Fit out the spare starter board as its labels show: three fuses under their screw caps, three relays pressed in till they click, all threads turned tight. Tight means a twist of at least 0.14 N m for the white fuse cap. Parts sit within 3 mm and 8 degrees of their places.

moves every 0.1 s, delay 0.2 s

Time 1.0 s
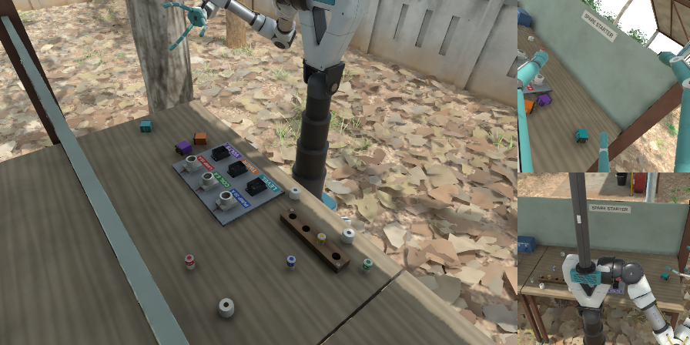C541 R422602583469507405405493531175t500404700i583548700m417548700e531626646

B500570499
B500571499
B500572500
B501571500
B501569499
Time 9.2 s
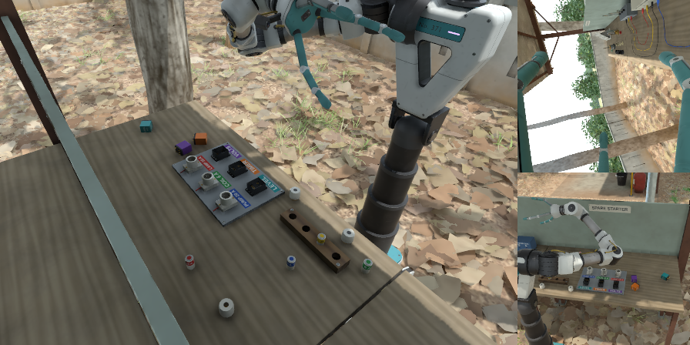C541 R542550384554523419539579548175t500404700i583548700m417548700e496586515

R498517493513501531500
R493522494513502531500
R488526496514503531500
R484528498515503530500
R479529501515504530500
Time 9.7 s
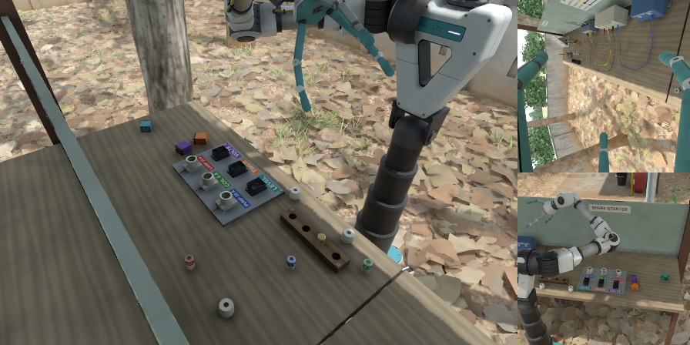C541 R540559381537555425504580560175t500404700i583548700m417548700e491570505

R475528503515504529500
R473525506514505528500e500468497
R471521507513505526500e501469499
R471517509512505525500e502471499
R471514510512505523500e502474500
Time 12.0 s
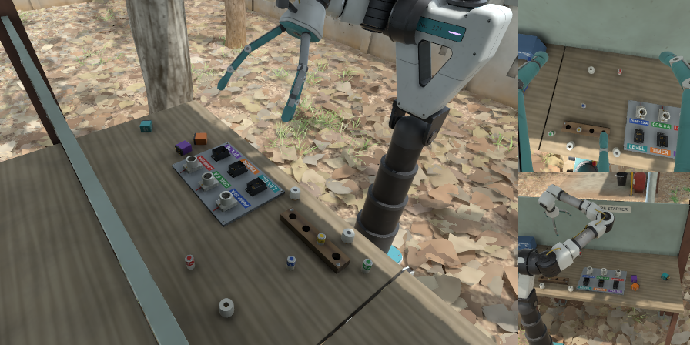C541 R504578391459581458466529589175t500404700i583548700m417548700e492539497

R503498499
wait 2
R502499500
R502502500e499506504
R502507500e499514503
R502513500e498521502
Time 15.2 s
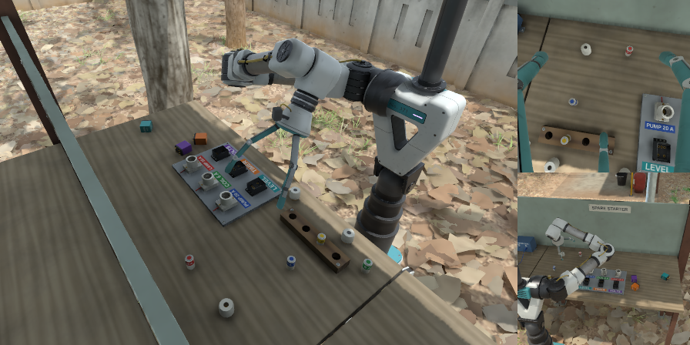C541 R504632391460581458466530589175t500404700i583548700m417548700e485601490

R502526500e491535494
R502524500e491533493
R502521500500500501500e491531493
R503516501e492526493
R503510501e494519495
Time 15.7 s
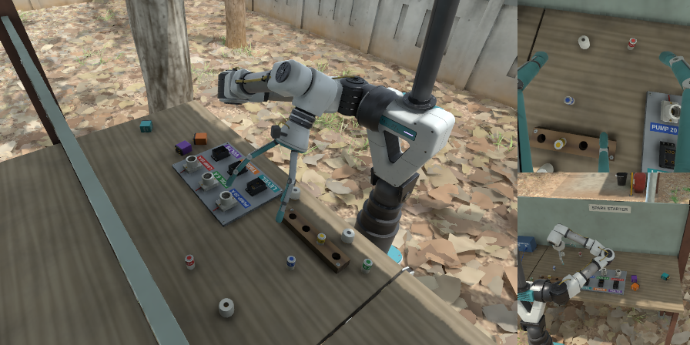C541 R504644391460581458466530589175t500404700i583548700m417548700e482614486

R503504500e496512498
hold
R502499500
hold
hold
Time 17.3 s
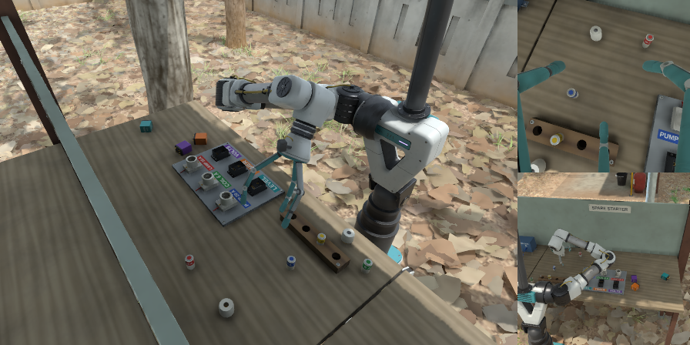C541 R509652388466581452454530583126t500431700i560535700m440535700e480621486

R515517491499488500500t500511500i490494500m510494500
R515517491498487500500t500512500i490494500m510494500
R516517491498487501500t500512500i490494500m510494500
R515517491497487501500t500512500i490494500m510494500e501524507
R514517491497488501500t500512500i490494500m511494500e501524507
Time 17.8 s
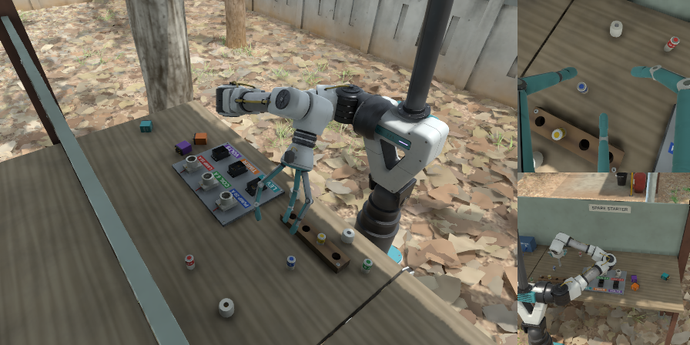C541 R515658385474580446441531574088t500450700i544525700m456525700e479627488

R513517491497489501500t500512500i489494500m511494500e501524508
R512516492497489501500t500506500i491495500m505498500
R511514493498490501500t500504500i495497500m505497500
R510513494498491501500t500506499i495497499m507496499
R508513494498492502500t500515496i484491495m518490495
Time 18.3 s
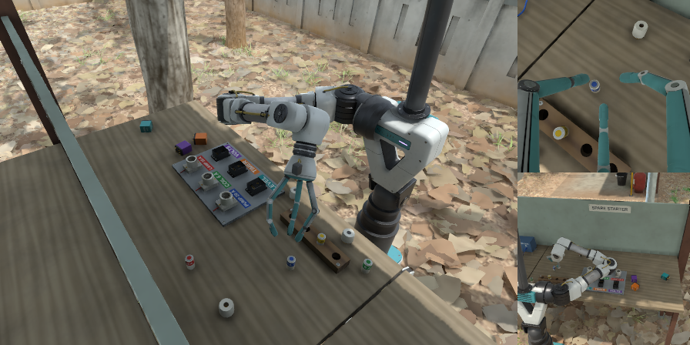C541 R520665381483578439429533562052t500469700i528516700m471517700e479635489

R506512495498493502500t500499500i499500500m501500500
R504511495498495501500i505503501m495503501
R503509496499496500500t500492502
R502506497499498500500
hold
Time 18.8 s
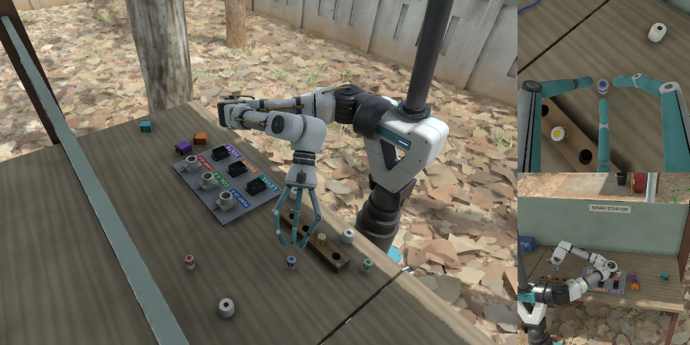C541 R523671379488576436422533553040t500472699i522513699m478513699e480640492

hold
hold
R501505498
R501511496
R501516494
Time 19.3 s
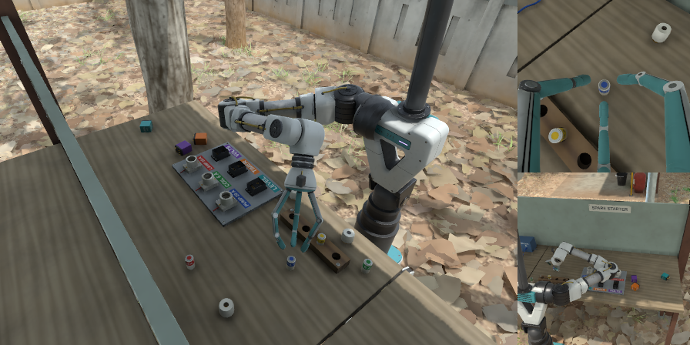C541 R524672378489575435421533551046t500471700i526515699m475515699e480642493

R500518493
R500518493
R500517494
R501514495
R501511496
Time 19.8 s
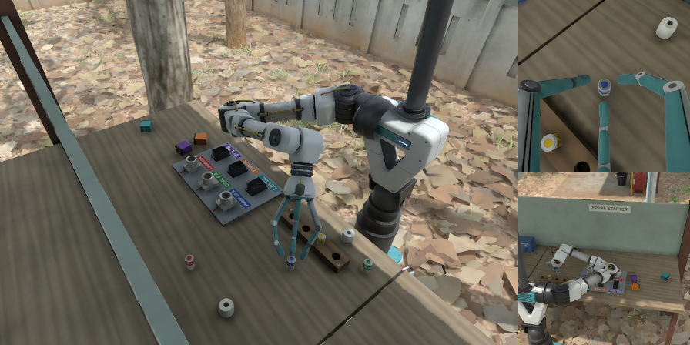C541 R523679376489575435421533551046t500471700i526515699m475515699e480645492

R501506497
hold
hold
hold
Rt500503500i498499500m502499500
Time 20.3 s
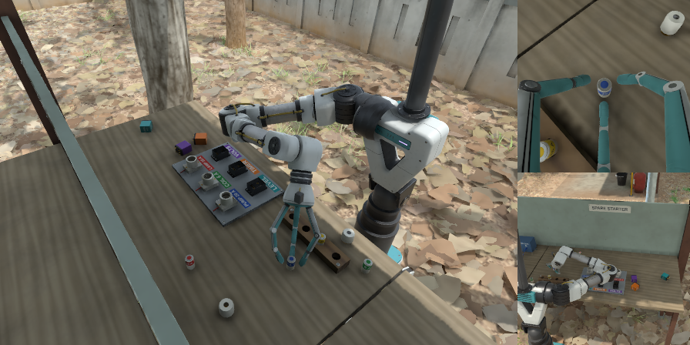C541 R523683374489575435421533551046t500471700i526515699m475515699e481648492

Rt500505500i496498500m503498500
Rt500505500m503498500
Rt500505500i497498500m503498500
Rt500505500i497498500m503498500
Rt500505500i497498500m503498500
Rt500505500i497498500m503498500
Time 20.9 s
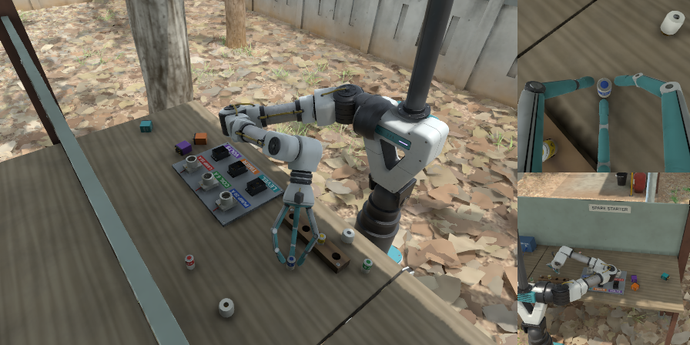C541 R523683374489575435421533551035t500478699i521512699m479512699e481648492

Rt500505500i497498500m503498500
Rt500505500i497498500m503498500
Rt500505500i497498500m503498500
Rt500499500i501500501m503498501
Rt500502499i499499500m501500500
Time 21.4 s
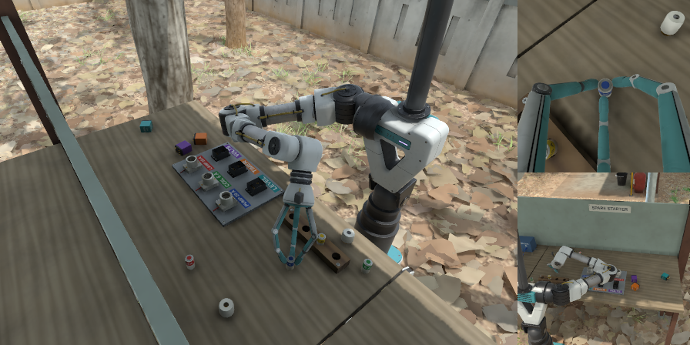C541 R523683374489575435421533551024t500485700i518510699m484510699e481648492

Rt500510497i489493496m509495497
Rt500517494i479488492m517490493
R501498500
R500490502i480487492
R496481506501501500500i480485491
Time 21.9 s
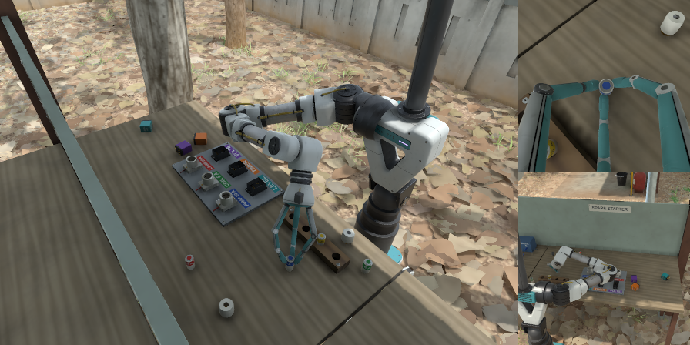C541 R523683374489575435421533551019t500488699i517511699m487508698e481648492

R488473517502504499500t500514495i479484491m514493494
R479470528504509498500
R470471540506514496500t500515495i479483491m515494494
R463473548507518494500i478483490
R459477553507521494500i478482490m516493494e506479548
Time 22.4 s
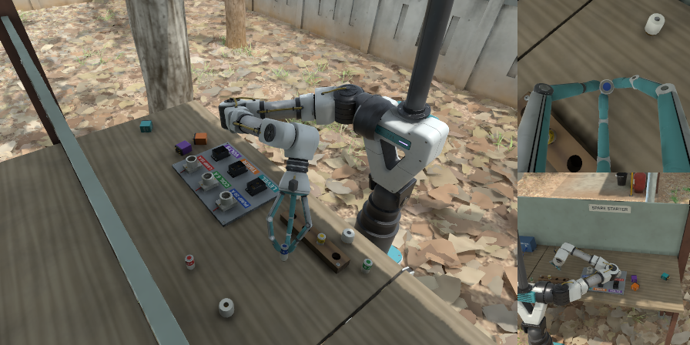C541 R518675380487577437424533557017t500488698i516511699m489506698e480644495

R457479556507522494500t500516494i477482489e509480550
R457482556508523495500i476482489e510482547
R457483556507524496500m516493494
R458485556507525497500
R458487555507527498500t501517494m517492493
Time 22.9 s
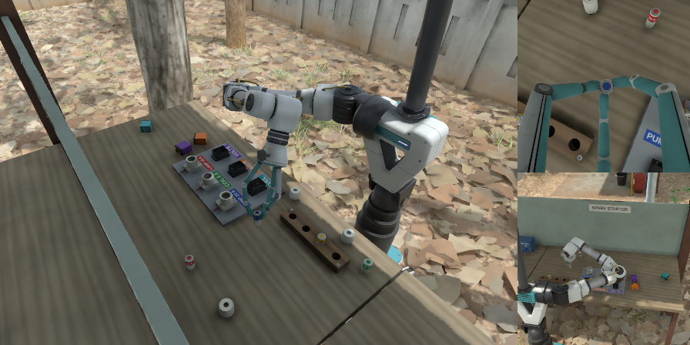C541 R501668400478583449444532577016t500488698i517510699m490507698e482635513

R460491552506528498500i475482489
R463494547505527499500t501518493i475481488m518492493
R471500538504524501500t501518493
R479505528504520501500
R489506516503513501500
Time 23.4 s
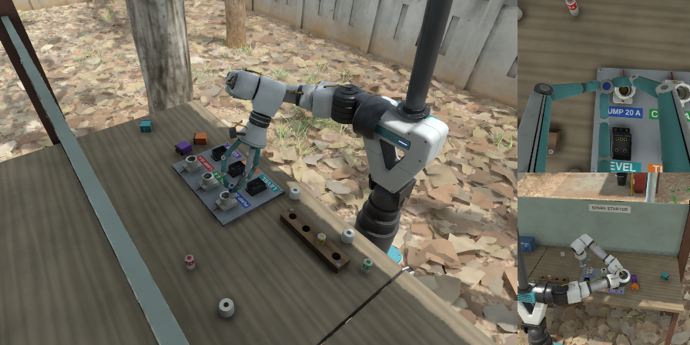C541 R481664425465588469481526595016t500489698i518509699m490507698e486631527

R495504507
R499501502501503501500t501518493i473483488m515491493
Rt501518494i472484488
R502499499t501517494
Rt501517494
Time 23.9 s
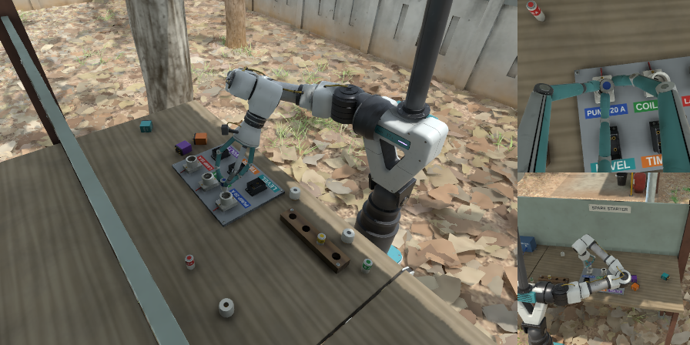C541 R476666431460589477495523597016t500489698i519508699m492507697e487631529

R503501499499500499500t501517494
R503505497497500497500t502517494m514491494
R503508497496500496500t502517494
R502510498t502517493i472483487
R502512498t502517493m514492494
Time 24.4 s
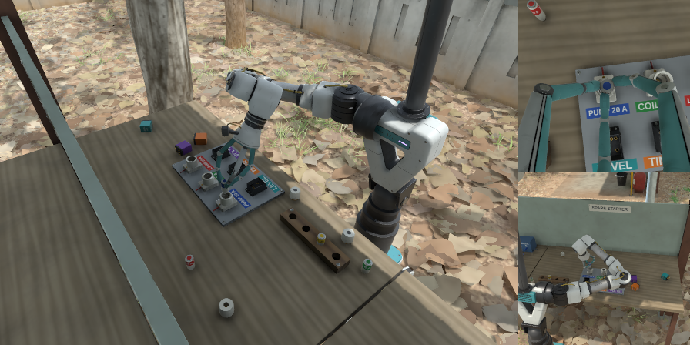C541 R477667430461589476496524597016t500489698i519509699m491507697e488631529

R502513499t502517493
R502513499t502517494m513492494
R501512500t502517494
R501511500t502517494i472483487
R501508500t502517494
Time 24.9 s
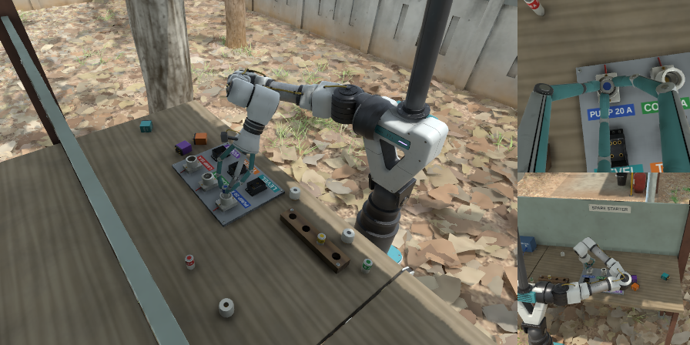C541 R477672430463589474496526596016t500489698i518509699m491507697e489633532

R501505499t502517494
R502502499t502517494i472482487
Rt502517494
Rt502517494
R502499500t502517494m513493495
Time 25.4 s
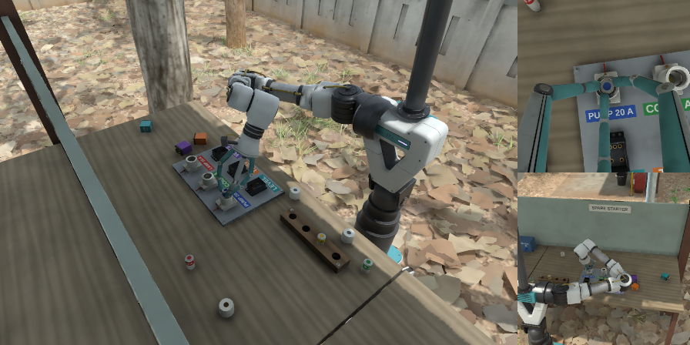C541 R477676430463589474496526596016t500489698i518510699m491507697e489635532

Rt502517494
Rt501513495i478486491m510494496
Rt500504499i492495498m503498499
Rt500499500i501500500m499500500
Rt500499500i501501500m499501500
R501496499t500498500i501501500m498501500
R501488496501499500500t500498500i501501500m498501500
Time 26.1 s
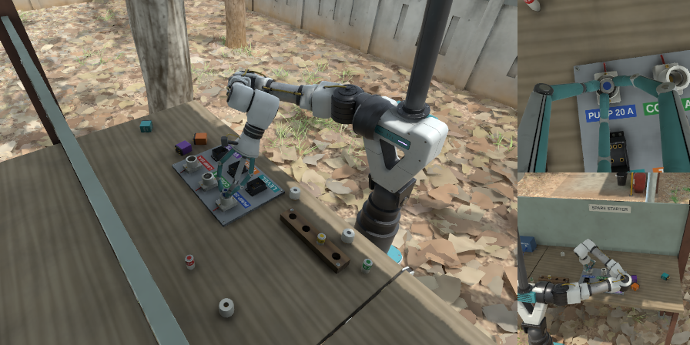C541 R477676430463589474496526596018t500488699i520510700m490507698e489635532

R502479489502497500500t500492500i504502500m494503501e493492487
R502474474505492499500t500486500i508505499m488506501
R502475457509486498500t500488501i506504500m488506502
R502481440512480497500t500493501i502502500m492504501
R503487429514477497500i499500500e478485419
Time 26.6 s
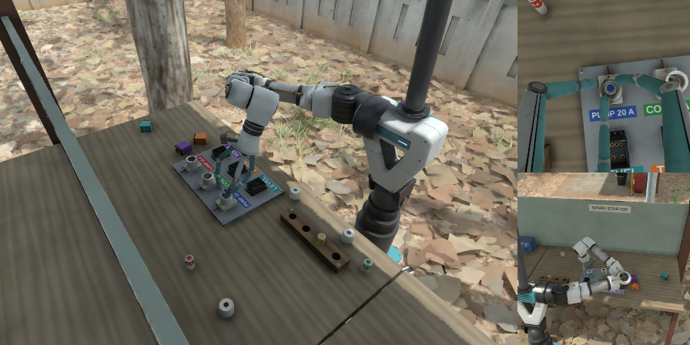C541 R477672428464590474494525597029t500481699i523513700m486509698e487633528

R503492424514476497500t500499500i498499500e484481418
R503495423513476497500t500499500m499500500e491480419
R503498423512476496500e497485420
R503500422511476496500e504480422
R503502422510476495500e509483424
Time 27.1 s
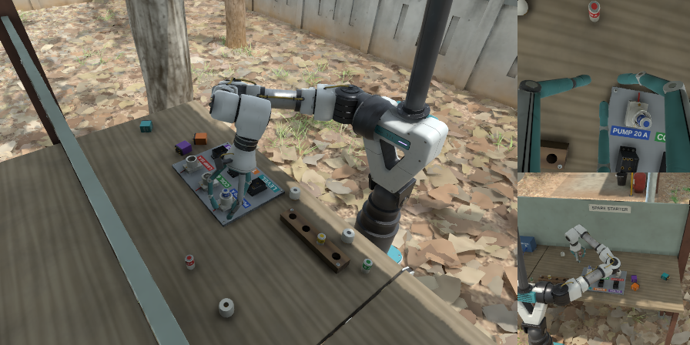C541 R479666400475595483465508593046t500471699i526515700m475515699e479626494

R503503422509475495500e515485423
R502506423508475494500
R502509424508474494500
R502511429508474494500
R502513435507474493500
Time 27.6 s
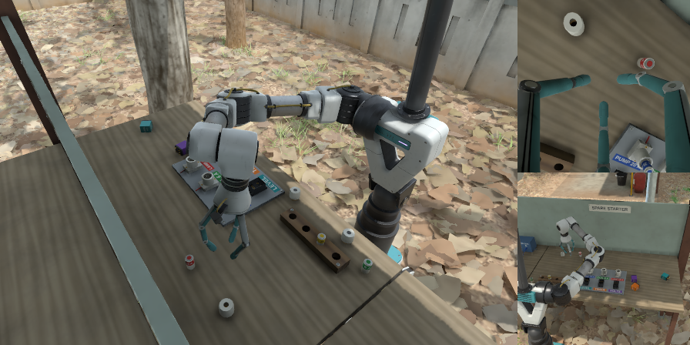C541 R481667372486599491438499578046t500471700i526515700m475514699e484619461

R502517449505477494500
R501519464503482495500
R501515481502489497500
hold
hold
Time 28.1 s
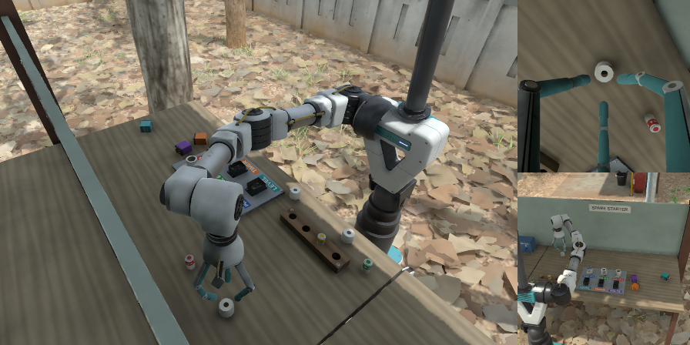C541 R482673346498600499414499552046t500471700i526515700m475514699e499619432

hold
R501499500499500501500
hold
hold
hold
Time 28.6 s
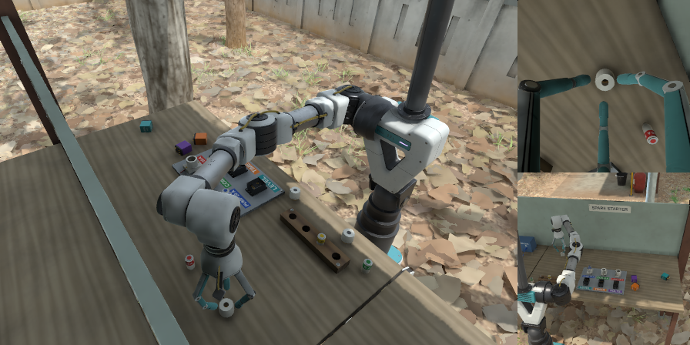C541 R482676343500600500411500546046t500471700i526515700m475514699e501620429

R501504500
R501509500
R501514500
R501515500
R501515501
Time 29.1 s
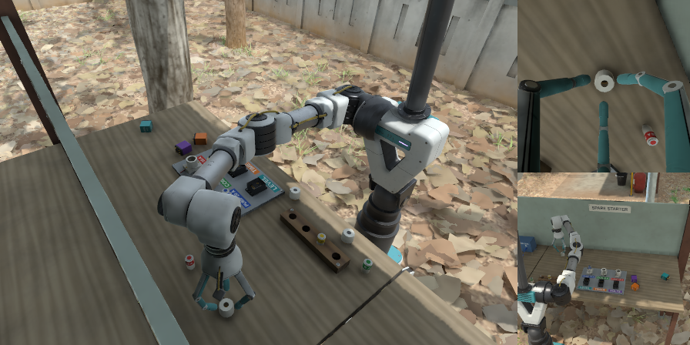C541 R482677343500600500411500546046t500471700i526515700m475514699e501620429

R501514501
R501512500
R502509500
hold
hold
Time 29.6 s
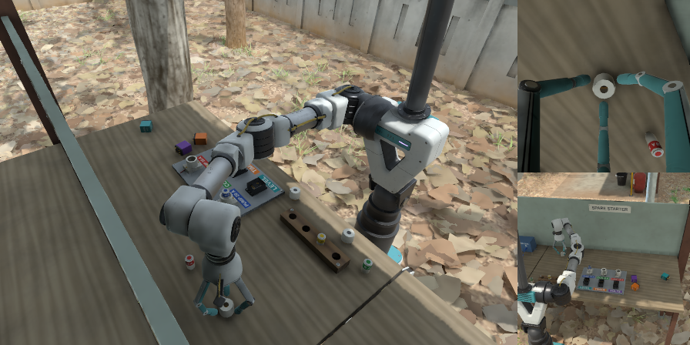C541 R482683343500600500411500546046t500471700i526515700m475514699e500624430

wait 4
R501499501
hold
hold
hold
Rt500503500i497499500m502499500
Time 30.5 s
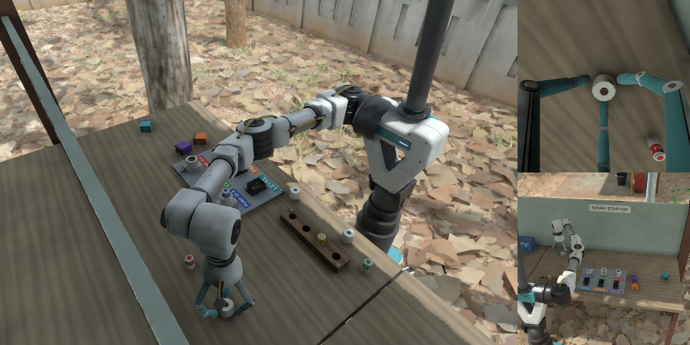C541 R482685343500600500411500546046t500471700i526515700m475514699e500624430

Rt500505500i496498500m504498500
Rt500505500i496497500
Rt500505500i496497500m504498500
Rt500505500i496497500m504498500
Rt500505500i495498500m504498500
Rt500499500i499500500m500500501
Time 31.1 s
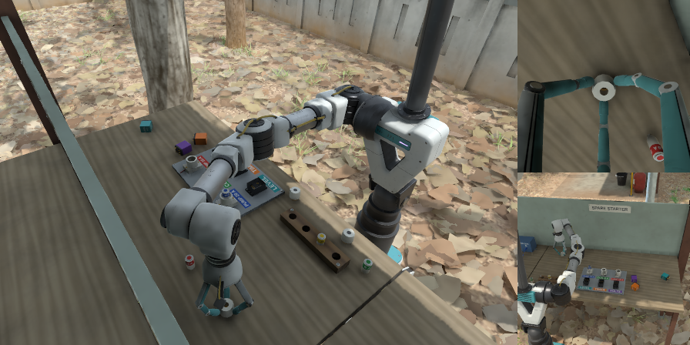C541 R482685343500600500411500546034t500477700i521512700m480512699e500624430

Rt500508498i490494497m509494497
Rt500515495i481488493m520489493
Rt500522492i474484489m527485489
R501497501
R501489504t500519494i474484489m526485489
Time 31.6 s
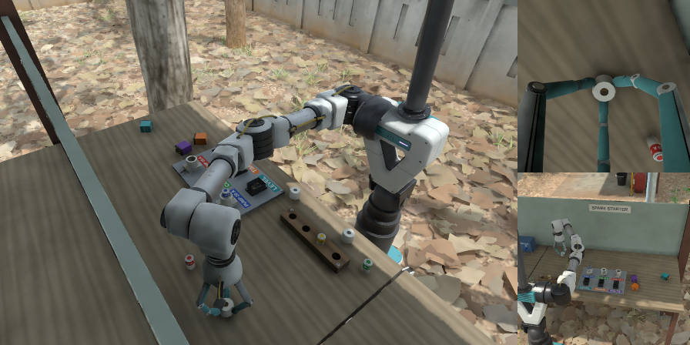C541 R482685343500600500411500546030t500480699i519511700m481511699e500624430

R501481509500499500500t500518494
R501473523500496500500
R500470538500493500500
R498471554500488500500
R497472565500485500500
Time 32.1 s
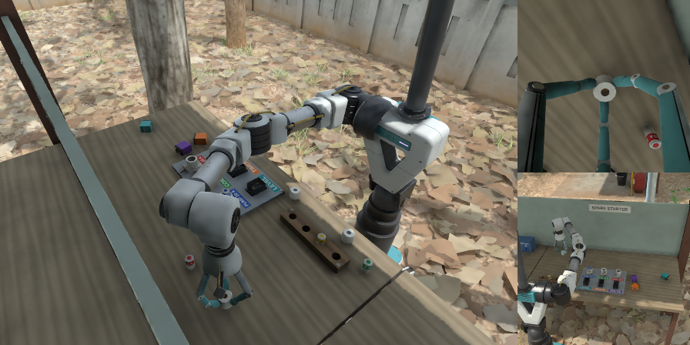C541 R482680347499600500410500544029t500481698i519511699m482511699e498622433

R497474571501482500500e472490567
R498477574501482499500e476488570
R498479576501481499500i473485489e482481572
R498481576501481499500e486486573
R498482576501480499500e491488572
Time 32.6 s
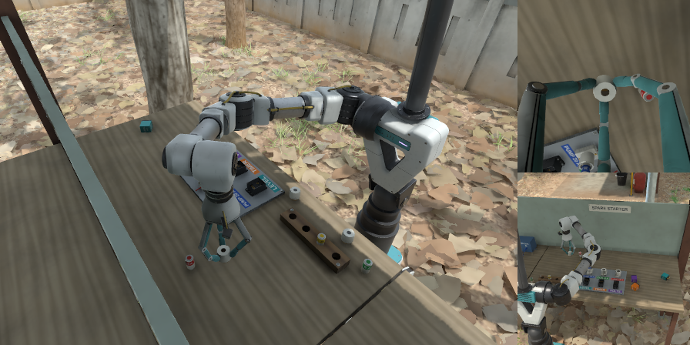C541 R479669374499600499403499523029t500481698i519511699m482511699e485619458

R499484576501479499500e496488572
R498485576501479499500e500491572
R498486576501478500500
R498489573501478500500
R498492567501478500500t500517495m527485489
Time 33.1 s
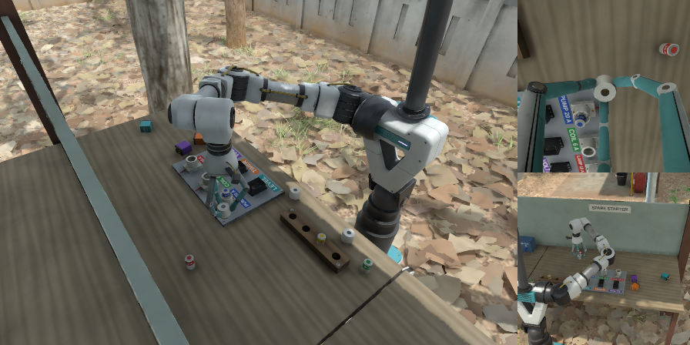C541 R477663405499600499400499494029t500481698i519511699m481511699e481613489

R499498554501480499500
R500503540501483499500t500511497i481489492m520490492
R500505524501488500500i481489493m519490493
R501503511501494500500
hold
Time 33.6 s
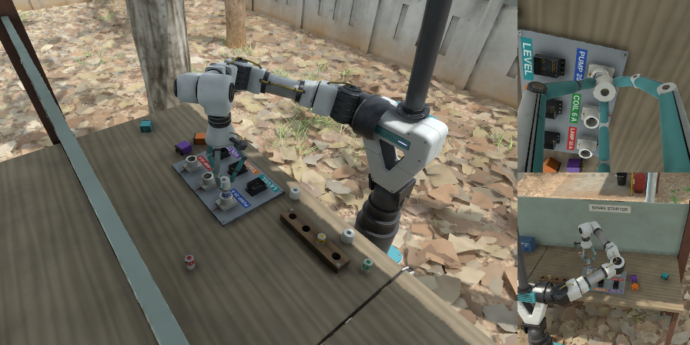C541 R475661427500600499405500469029t500481699i519511699m482511699e483615512

hold
R501499500501500500500
hold
hold
R502503500
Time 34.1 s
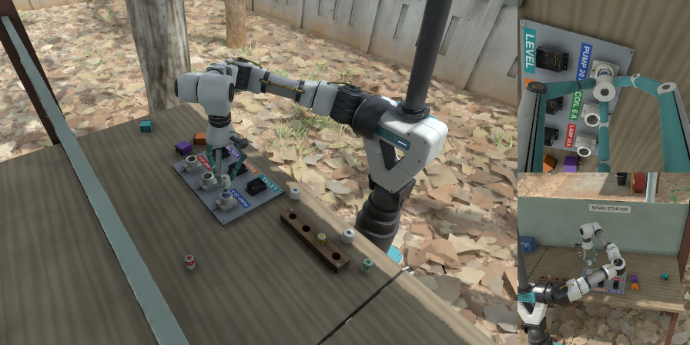C541 R475663430500600500407500463029t500481699i519511699m482511699e484616515

R502508500499500501500
R502513500
R502514500
R502514500
R501513500
R501512500
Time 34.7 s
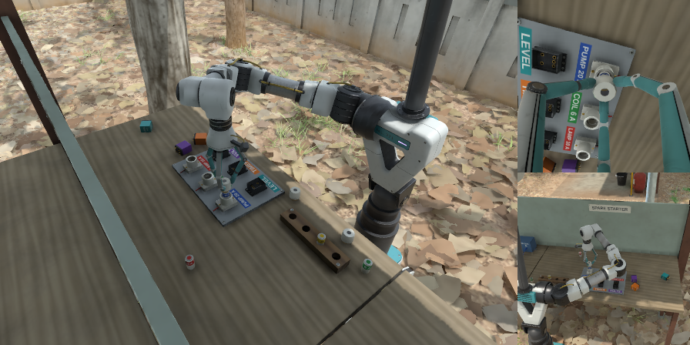C541 R475666431499600500407499463029t500481699i519511699m482511699e484618516

R501511500
R502508500
R502505500500502500500
R502502500500513500500t500511497i480490493m520491493e501499502
R501500500500526500500
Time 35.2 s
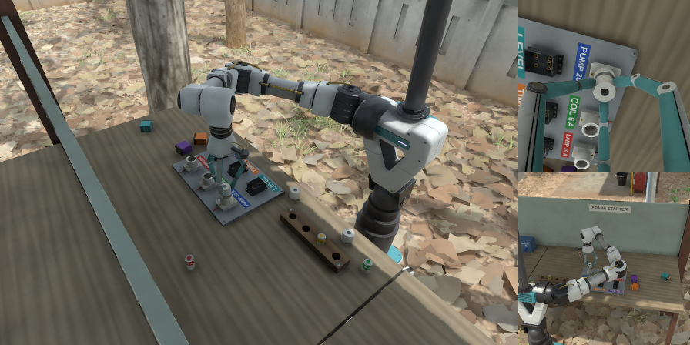C541 R475671431499600500407499463029t500481699i519511699m482511699e483620517

R501500500500543500500t500513496i476489491m522489491
R502500499500556500500t500515496i474489491m523487491
R502500499500565500500t500516495i473488489m524487490e500499499
R502500499500569500500t500518494i471487488m526486489
R501500499500570500500
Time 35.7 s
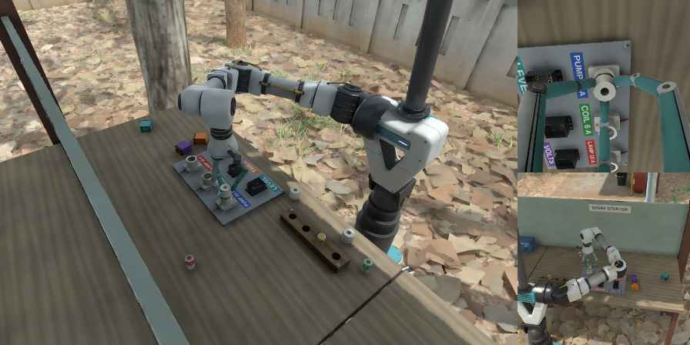C541 R475672430499600500400499503029t500481699i520510699m483511699e484619517

R501500500500570500500i471488489e501496501
R501500500500570500500
R501499500500570500500
R501499500500570500500
R501499500500570500500
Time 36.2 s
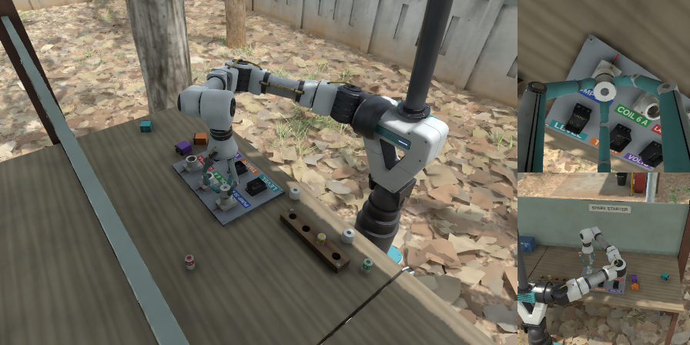C541 R475672430500600500446499584029t500481699i520510699m483511699e484618516

R501499500500570500500e501497502
R501499500500570500500
R501499500500570500500
R501499500500570500500
R501499501500570500500i471489489m525486490
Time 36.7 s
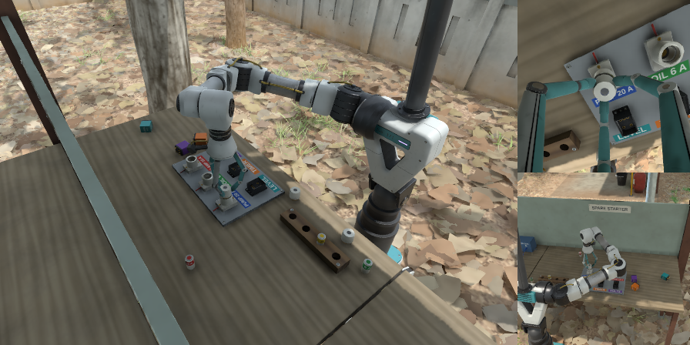C541 R475673430500600500539499592029t500481699i520510699m482511699e484617516

R502499501500570500500e501498502
R502499501500570500500
R502499500500570500500
R502499500500570500500
R502499500500568500500e502496504
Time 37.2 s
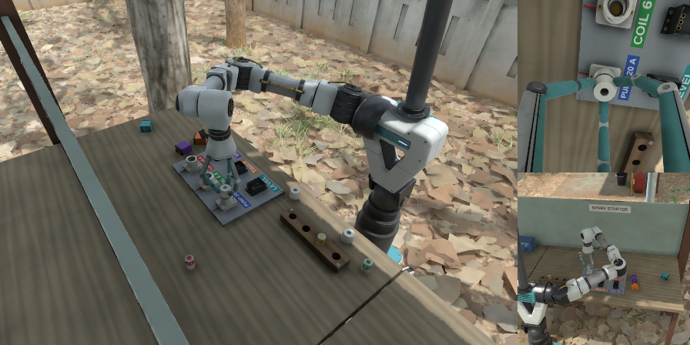C541 R475673430501600500598499518029t500481699i519511699m482510699e484616517

R502499500500560500500
R502499500500550500500
R502499500500533500500t500511497i479492493m519491493
Rt500512497i477492492m521491493
Rt500511497i479492493m520491493
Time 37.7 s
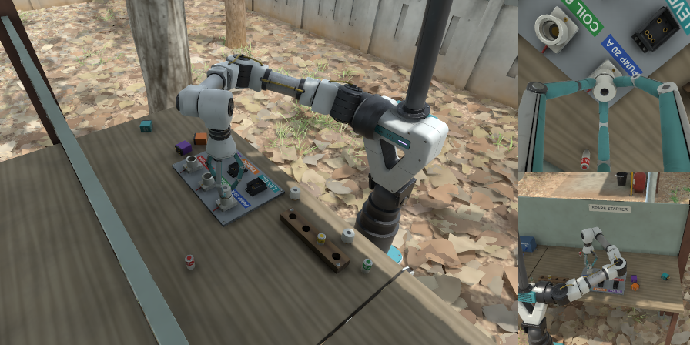C541 R475673430501600500576499435029t500481699i519511699m482510699e485614518

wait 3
Rt500506499i489496497m510495497
Rt500501500i500500501m500500501
Rt500499500i501500500m499500500
R501499499500498500500t500499500i501501500m499501500
R501499499500488500500t500498499i501501499m499501499
R501498499500474500500t500498500i502502500m498502500
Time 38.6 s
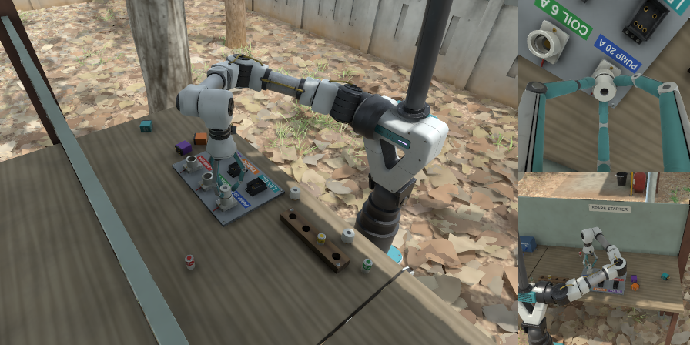C541 R475673430501600500565499424033t500479699i520512700m480511700e485614518

R502498500500457500500t500494500i504503500m496503500
R502498500500444501500i503502500
R502499499500436501500i502501500e499504499
R502499499500432501500
R502498499500431500500t500499500
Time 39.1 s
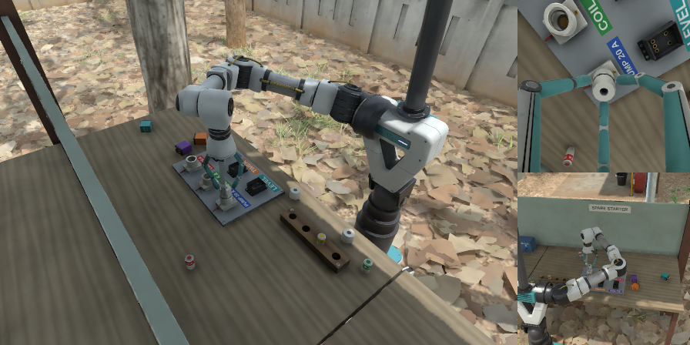C541 R475673430501600500590499456043t500473699i524515699m476514699e484615517

R502498499500431500500e500501501
R502498500500431500500
R502499500500430500500
R502498500500430500500
R502499500500430500500
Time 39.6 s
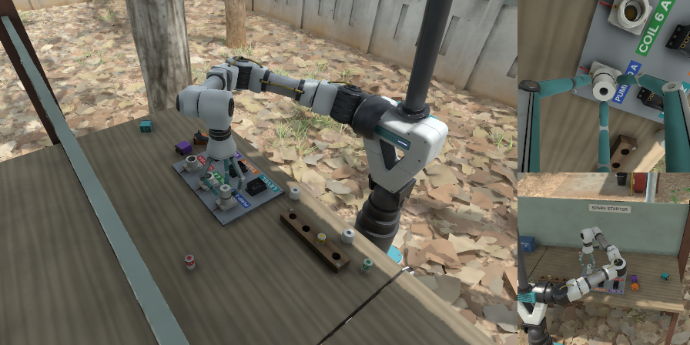C541 R475673430501600500588499548045t500471699i525515699m475515699e484616517

R502499500500431500500
R502498500500431501500e500502500
R502499500500431501500
R502498500500430500500
R501499500500430500500
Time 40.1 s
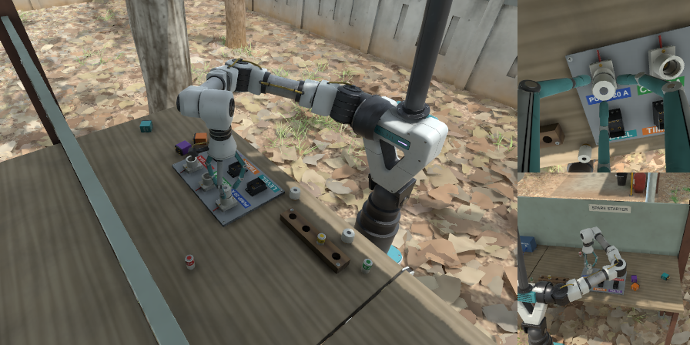C541 R475672430500600501500499600045t500471699i525515699m475515699e484618516

R501499500500430500500e500503501
R501499500500430500500
R502498500500431500500
R501498500500431500500
R501498500500432500500e500504501
